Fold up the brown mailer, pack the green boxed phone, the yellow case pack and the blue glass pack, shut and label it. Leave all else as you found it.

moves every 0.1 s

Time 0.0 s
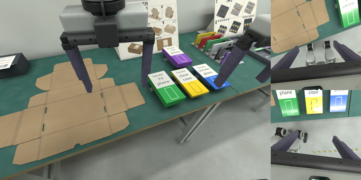C547 R575563322500600500599500514128e620494262 L486557311500600500599500514128e415501288

hold
R500497500 L500497500
R500491500e500491500 L500491500e500491500
R500483500e500482500 L500483500e500482500
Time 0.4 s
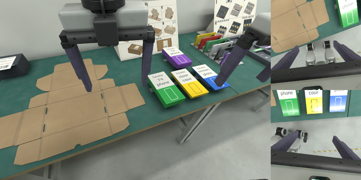C547 R575562322500600500599500514128e620495262 L486556311500600500599500514128e415502288

R500477500e500478500 L500477500e500478500
R500475500e499478500 L500475500e501478499
R500477500e499479500 L500477500e501479499
R500480500e500480500 L500480500e500480500
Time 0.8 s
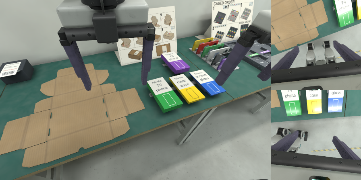C547 R575561322500600500599500514128e620494262 L486555311500600500599500514128e415501288

R500481500e500480500 L500481500e500480500
R500484500e501481501 L500484500e499482501
R500491500e501487501 L500491500e499487501
hold
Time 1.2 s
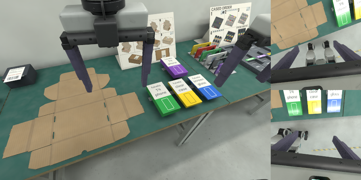C547 R575563322500600500599500514128e620494262 L486557311500600500599500514128e415501288

hold
hold
hold
hold
B500500503
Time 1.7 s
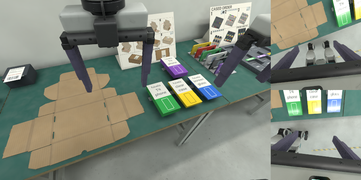C547 R575563322500600500599500514128e620494262 L486557311500600500599500514128e415501288

B500500508
B500500516
B500500524
B500500532
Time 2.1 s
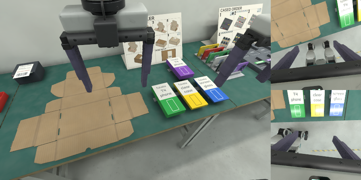C547 R575563322500600500599500514128e621494260 L486557311500600500599500514128e416501289

R499500500 B500500539
B500500545
L499500500 B500500551
B500500557
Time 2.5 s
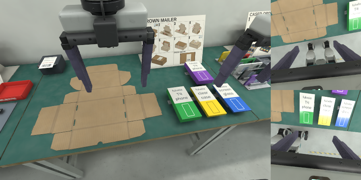C547 R575563322500600500599500514128e621494259 L486557311500600500599500514128e416501290

R499500501 B500500563
B500500568
B500500572
B500500575
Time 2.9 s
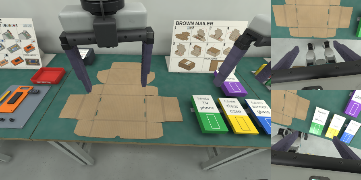C547 R574563322500600500599500514128e621493259 L486557311500600500599500514128e417501290

B500500577
L499500499 B500500580
B500500581
B500500582
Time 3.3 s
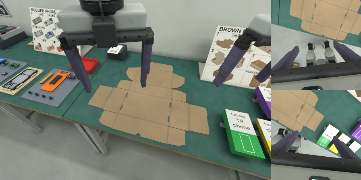C547 R574563322500600500599500514128e621493259 L485557311500600500599500514128e417501291

B500500582
B500500581
B500500579
B500500577
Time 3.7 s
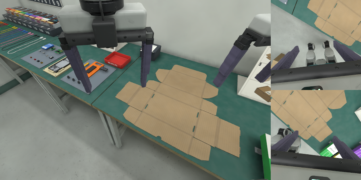C547 R574563322500600500599500514128e621493259 L485557311500600500599500514128e417501290

B500500574
B500500570
B500500566
L501500500 B500500561
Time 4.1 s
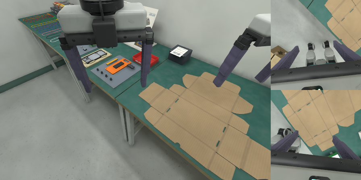C547 R574563322500600500599500514128e621493260 L485557311500600500599500514128e416501290

B500500555
B500500549
B500500543
R501500499 B500500537
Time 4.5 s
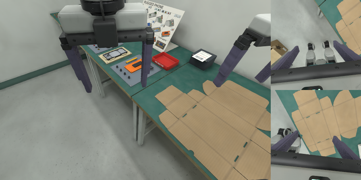C547 R574563322500600500599500514128e620493261 L486557311500600500599500514128e416501289

B500500529
B500500521
L501500500 B500500514
R501500500
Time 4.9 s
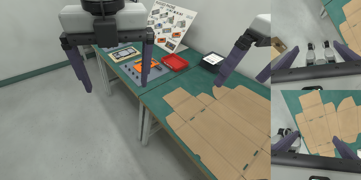C547 R575563322500600500599500514128e620493262 L486557311500600500599500514128e415501288

B507500501
B521500500
B536500500
B547500500
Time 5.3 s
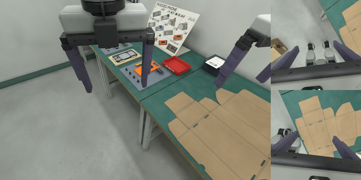C547 R575563322500600500599500514128e621494259 L486557311500600500599500514128e415501286

B552500500
B549500500
B540500500
B526500500
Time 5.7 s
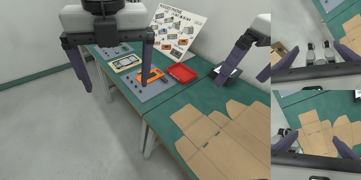C548 R575563322500600500599500514128e621494260 L486557311500600500599500514128e415501286

B510500499
B499500495
B497500487
B499500478
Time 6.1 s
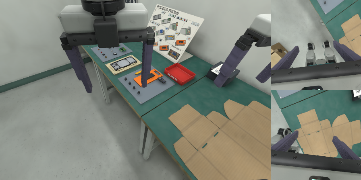C547 R575563322500600500599500514128e620494264 L486557311500600500599500514128e414501288

L501500502 B500500470
R501500500 B501500463
B501500455
B501500448
